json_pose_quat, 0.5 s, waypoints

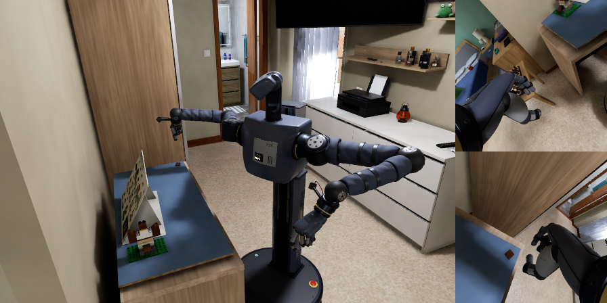R 2 -757 963, 2 3 -100, -57 -82 -3, 12, tips 17 28 106, 18 66 107, 7 44 74, -10 40 66, -22 39 59. L 387 334 934, 0 0 -100, -87 50 0, 43, tips 15 -18 125, 24 -75 125, 6 -76 125, -10 -40 66, -22 -39 60. Base. Camera 1202 710 1681, -69 -60 -40, -64 77 -5
{"right": {"position": [0.002, -0.757, 0.963], "rotation": [0.015, -0.955, 0.296, -0.005], "gripper": 0.012, "thumb": [0.017, 0.028, 0.106], "index": [0.018, 0.066, 0.107], "middle": [0.007, 0.044, 0.074], "ring": [-0.010, 0.040, 0.066], "little": [-0.022, 0.039, 0.059]}, "left": {"position": [0.387, 0.334, 0.934], "rotation": [0.000, -0.502, 0.865, 0.000], "gripper": 0.043, "thumb": [0.015, -0.018, 0.125], "index": [0.024, -0.075, 0.125], "middle": [0.006, -0.076, 0.125], "ring": [-0.010, -0.040, 0.066], "little": [-0.022, -0.039, 0.060]}, "base": [0.000, 0.000, 0.000]}

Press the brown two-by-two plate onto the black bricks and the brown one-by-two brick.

{"right": {"position": [-0.013, -0.771, 0.812], "rotation": [0.001, -0.888, 0.461, 0.001], "ring": [-0.010, 0.040, 0.067], "little": [-0.022, 0.039, 0.060]}, "left": {"position": [0.388, 0.334, 0.934], "little": [-0.021, -0.039, 0.060]}}
